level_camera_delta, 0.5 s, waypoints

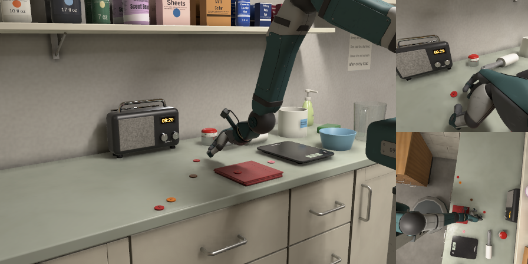R 25 332 1183, -73 68 8, 11 0 99, 21, tips 17 22 107, 17 72 108, 6 43 74. Camera 371, 0 22 98, 100 2 0

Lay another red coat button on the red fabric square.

R476522534501501501501t500500500i500500500m500500500
